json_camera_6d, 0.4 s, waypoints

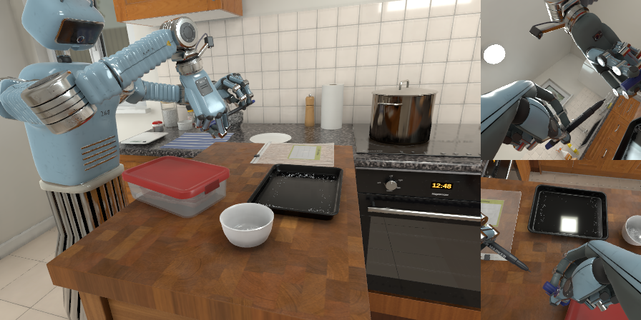R -85 -97 806, -30 40 87, 61 78 -14, 6, tips 17 75 127, 27 98 128, 8 98 127, -10 65 58, -22 63 51. L 9 -171 881, 62 77 -16, -28 41 87, 4, tips 16 -78 126, 24 -99 127, 4 -98 127, -10 -64 58, -22 -63 51. Camera 339, -6 -94 -33
{"right": {"position": [-0.085, -0.097, 0.806], "rotation": [0.731, -0.489, 0.476, 0.613, 0.777, -0.143], "gripper": 0.006, "thumb": [0.017, 0.075, 0.127], "index": [0.027, 0.098, 0.128], "middle": [0.008, 0.098, 0.127], "ring": [-0.010, 0.065, 0.058], "little": [-0.022, 0.063, 0.051]}, "left": {"position": [0.009, -0.171, 0.881], "rotation": [-0.729, 0.495, -0.473, -0.284, 0.410, 0.867], "gripper": 0.004, "thumb": [0.016, -0.078, 0.126], "index": [0.024, -0.099, 0.127], "middle": [0.004, -0.098, 0.127], "ring": [-0.010, -0.064, 0.058], "little": [-0.022, -0.063, 0.051]}}

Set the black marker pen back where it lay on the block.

{"right": {"position": [-0.125, -0.043, 0.685], "rotation": [0.626, -0.492, 0.605, 0.758, 0.567, -0.324], "gripper": 0.000, "thumb": [0.021, 0.102, 0.114], "index": [0.022, 0.081, 0.122], "middle": [0.005, 0.081, 0.121], "ring": [-0.010, 0.065, 0.057], "little": [-0.021, 0.063, 0.051]}, "left": {"position": [0.097, -0.163, 0.947], "rotation": [-0.631, 0.394, -0.668, -0.613, 0.274, 0.741], "gripper": 0.000, "thumb": [0.019, -0.101, 0.115], "index": [0.023, -0.084, 0.122], "middle": [0.005, -0.083, 0.121], "ring": [-0.010, -0.064, 0.058], "little": [-0.021, -0.063, 0.051]}}
